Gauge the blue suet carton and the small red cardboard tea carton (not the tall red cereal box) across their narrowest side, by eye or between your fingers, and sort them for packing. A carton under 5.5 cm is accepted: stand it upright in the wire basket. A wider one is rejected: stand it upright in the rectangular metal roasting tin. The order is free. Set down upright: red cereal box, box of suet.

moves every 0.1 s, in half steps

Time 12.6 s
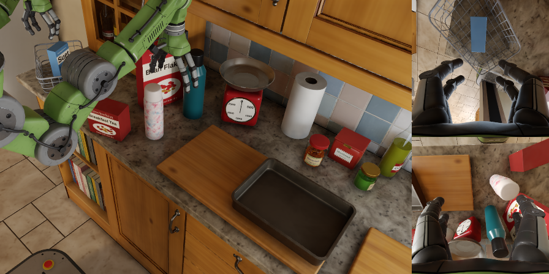C543 R490651479500600500424500565126t518426647i518574647m482574647r482426647e444616423 L362667564500600501595500468063t518540646i518461646m482461646r482539646e344628492

hold
hold
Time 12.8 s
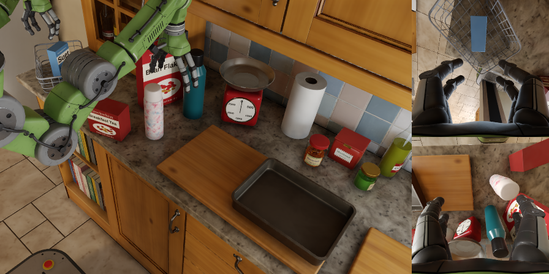C543 R489651479500600500424500565126t518426647i518574647m482574647r482426647e444616422 L362667564500600500595500468063t518540646i518461646m482461646r482539646e344628491

R493500496t500505500i500495500m500495500r500505500
R489502499t500511500i500489500m500489500r500511500
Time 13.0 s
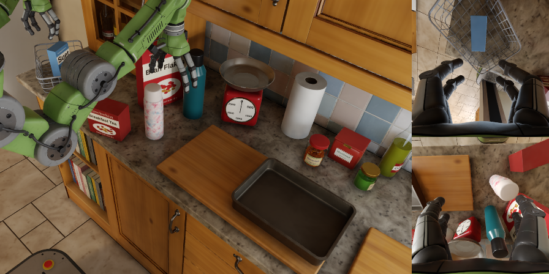C543 R489652479500600500424500565125t518429647i518571647m482571647r482429647e444616422 L362667563500600500595500468063t518540646i518461646m482461646r482539646e344628491

R483506502501502498500t500511500i500489500m500489500r500511500
R477508501501504498500t500509499i500489499m500489499r500511499
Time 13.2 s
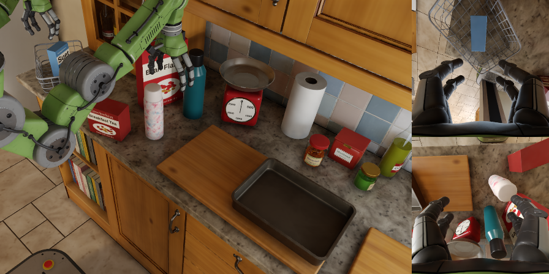C543 R487652480501600500424500565109t518437647i518562647m482562647r482438647e443617422 L362667563500600500595500468063t518540646i518461646m482461646r482539646e344628491

R470512501500512496500t500507500i500496500m500496500r500504500
R464512503502522492500i500496500m500496500r500504500
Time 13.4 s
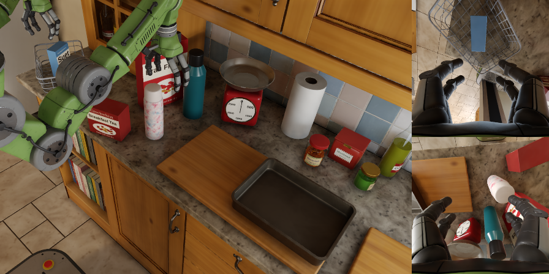C543 R484654480503600500428502569101t518442647i518559647m482559647r482441647e441619422 L362667564500600500595500468063t518540646i518461646m482461646r482539646e344628491

R458516506504528489500t500503502i500487501m500487501r500513501
R453518506503530486500t500496500i500498500m500498500r500502500
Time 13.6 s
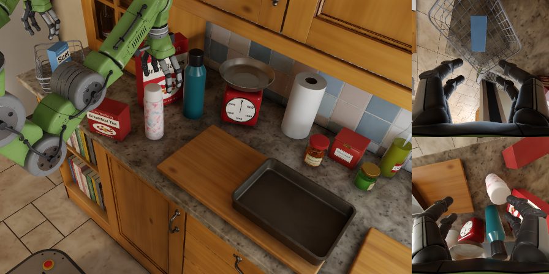C543 R479655481508600502436504577094t518443648i518553647m482553647r482447647e437624421 L362667563500600500595500468063t518540646i518461646m482461646r482539646e344628491

R450518507503532486500t500500499i500499500m500499500r500501500
R450518509503534486500i500506499m500506499r500494499
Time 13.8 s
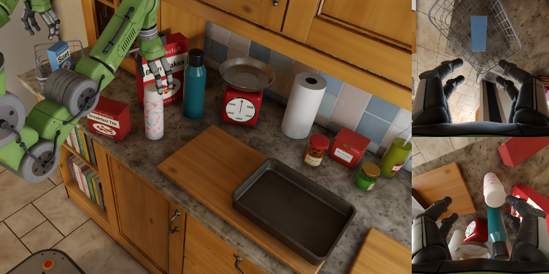C543 R474657482513599502446506584097t518441647i518554647m482554647r482446647e433628420 L362667563500600500595500468063t518540646i518461646m482461646r482539646e344627492

R450520509503534486500
R450520509503534486500
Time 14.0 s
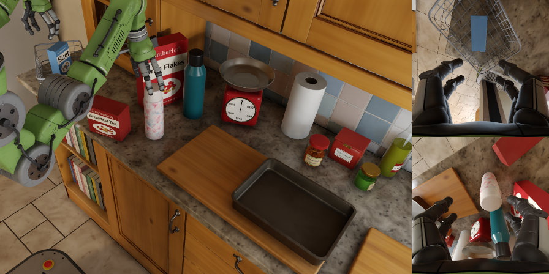C543 R469660484519598501457508590098t518443646i518557647m482557647r482443647e429632420 L362667564500600500595500468063t518540646i518461646m482461646r482539646e344628492

R450520509503534486500i500501500m500501500r500499500
R450520509503534486500
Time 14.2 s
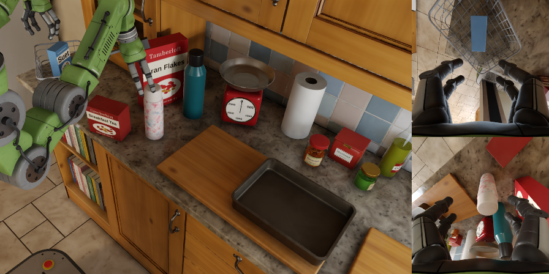C543 R464662485524597499469508595098t518443646i518557647m482557647r482443647e425635420 L362667564500600500595500468063t518540646i518461646m482461646r482539646e344628492

R450520509504534484500
R450520509504534484500
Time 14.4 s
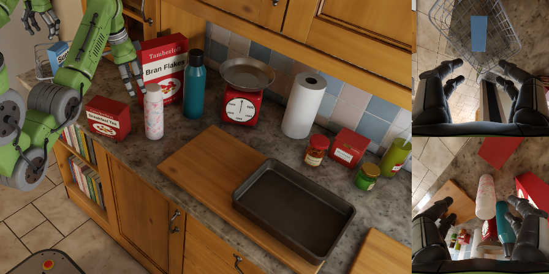C543 R459664486530595498482508598099t518443646i518557647m482557647r482443647e421638421 L362667564500600500595500468063t518540646i518461646m482461646r482539646e344628492

R450520509503534486500
R450520509503534486500
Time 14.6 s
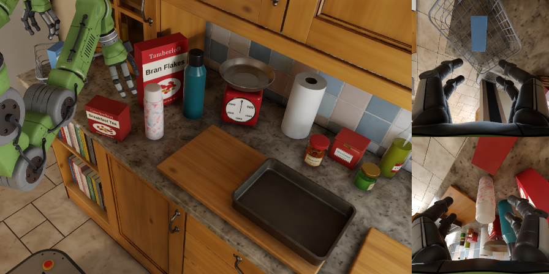C543 R453666487535594494495508600099t518443646i518557647m482557647r482443647e418639421 L362667564500600500595500468063t518540646i518461646m482461646r482539646e344628492

R451520510503534486500
R450522509503534486500
